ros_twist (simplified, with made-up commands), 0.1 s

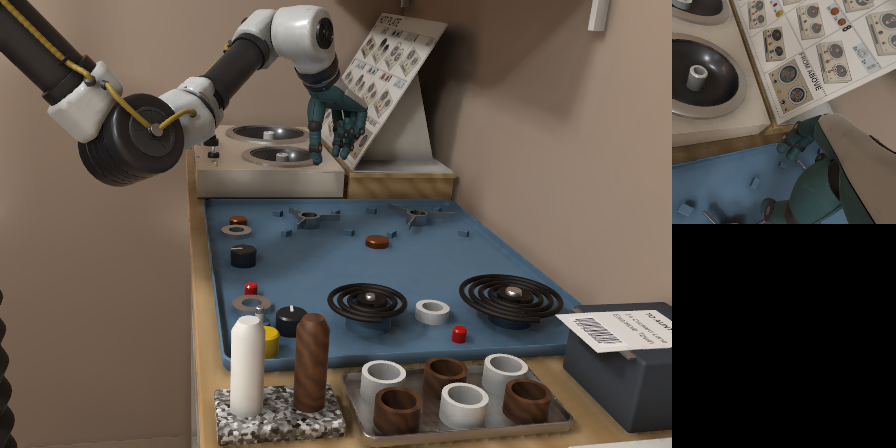R 555 -404 113, 0 -1 -100, 100 -10 0, 52, tips 15 14 124, 24 80 125, 7 80 126, -10 40 66, -21 39 60. Base. Camera -451 -917 369, 85 42 -32, 46 -89 6

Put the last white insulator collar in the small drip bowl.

twist: {linear: {x: 0.000, y: 0.000, z: 0.000}, angular: {x: 0.00, y: 0.00, z: 0.00}}
gripper: {position: 0.052}
thumb: {thumb_x: 0.000, thumb_y: 0.000, thumb_z: 0.000}
index: {index_x: 0.000, index_y: 0.000, index_z: 0.000}
middle: {middle_x: 0.000, middle_y: 0.000, middle_z: 0.000}
ring: {ring_x: 0.000, ring_y: 0.000, ring_z: 0.000}
little: {little_x: 0.000, little_y: 0.000, little_z: 0.000}
cmd_vel: {linear: {x: -0.170, y: -0.136}, angular: {z: 0.00}}
